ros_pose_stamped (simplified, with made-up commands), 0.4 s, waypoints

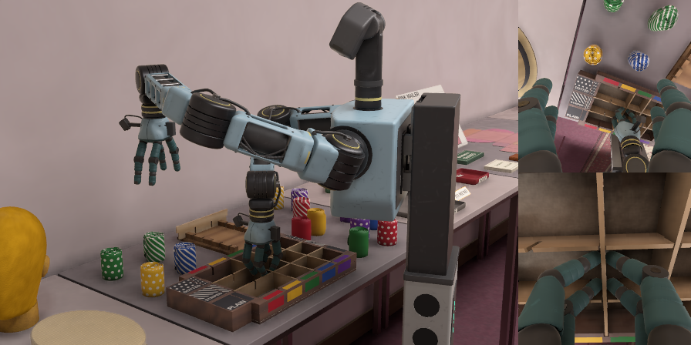R 290 77 862, 0 1 -100, -38 -92 0, 2, tips 19 -10 130, 19 8 131, -19 9 131, -19 -9 132. L 520 157 1116, 0 0 -100, 0 -100 0, 112, tips 19 66 131, 19 -66 131, -19 -66 131, -19 66 131. Base. Camera -239 1597 1536, 32 -91 -25, -94 -33 -2
right_pose: {position: {x: 0.2897, y: 0.0765, z: 0.8616}, orientation: {x: -0.981, y: 0.194, z: 0.003, w: 0.002}}
right_gripper: {position: 0.0022}
right_thumb: {thumb_x: 0.0189, thumb_y: -0.0102, thumb_z: 0.1302}
right_index: {index_x: 0.0186, index_y: 0.0081, index_z: 0.1312}
right_middle: {middle_x: -0.0186, middle_y: 0.0090, middle_z: 0.1315}
right_ring: {ring_x: -0.0186, ring_y: -0.0094, ring_z: 0.1318}
left_pose: {position: {x: 0.5204, y: 0.1566, z: 1.1163}, orientation: {x: 1.000, y: 0.000, z: -0.001, w: 0.000}}
left_gripper: {position: 0.1117}
left_thumb: {thumb_x: 0.0186, thumb_y: 0.0661, thumb_z: 0.1310}
left_index: {index_x: 0.0186, index_y: -0.0661, index_z: 0.1310}
left_middle: {middle_x: -0.0186, middle_y: -0.0661, middle_z: 0.1310}
left_ring: {ring_x: -0.0186, ring_y: 0.0661, ring_z: 0.1310}
base: {forward: 0.0000, left: 0.0000, turn_left: 0.000}

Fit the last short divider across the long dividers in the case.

right_pose: {position: {x: 0.3099, y: 0.0513, z: 0.8973}, orientation: {x: -0.969, y: 0.248, z: 0.003, w: 0.001}}
right_gripper: {position: 0.0272}
right_thumb: {thumb_x: 0.0189, thumb_y: -0.0209, thumb_z: 0.1312}
right_index: {index_x: 0.0186, index_y: 0.0228, index_z: 0.1305}
right_middle: {middle_x: -0.0186, middle_y: 0.0221, middle_z: 0.1304}
right_ring: {ring_x: -0.0186, ring_y: -0.0224, ring_z: 0.1308}
left_pose: {position: {x: 0.5206, y: 0.1565, z: 1.1165}, orientation: {x: 1.000, y: 0.000, z: -0.001, w: 0.000}}
base: {forward: 0.0002, left: 0.0000, turn_left: 0.000}
